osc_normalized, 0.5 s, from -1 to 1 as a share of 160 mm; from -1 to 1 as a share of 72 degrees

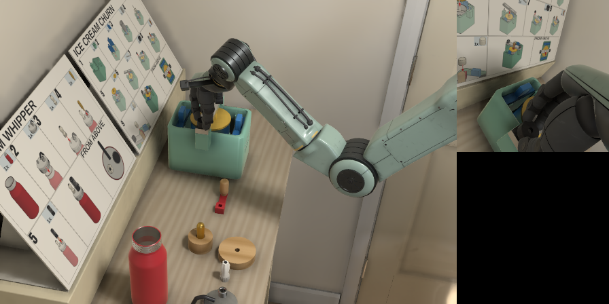R 714 -93 193, 2 -1 -100, 64 -77 2, 21, tips 19 36 148, 31 75 149, 8 76 149, -14 52 68. Camera 185 1074 1068, 29 -74 -60, -92 -40 4

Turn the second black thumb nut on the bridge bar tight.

[0.000, -0.004, 0.000, 0.000, -0.001, -0.394, 0.60, -0.014, -0.113, 0.030, 0.007, 0.046, 0.013, 0.001, 0.047, 0.014, 0.000, 0.000, 0.000]
